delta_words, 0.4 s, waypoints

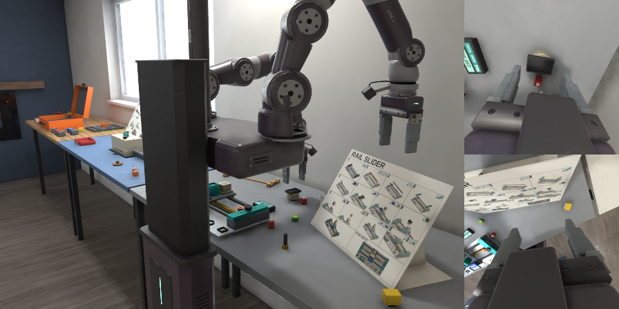R 416 208 914, 1 100 0, 30 0 -95, 81. L 251 474 1458, -1 100 0, 86 0 50, 72. Base. Camera 567, 0 24 97, 100 1 0

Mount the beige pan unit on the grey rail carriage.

R right 0 L left 2 down 59 near 2 tipaway 0 B500500500
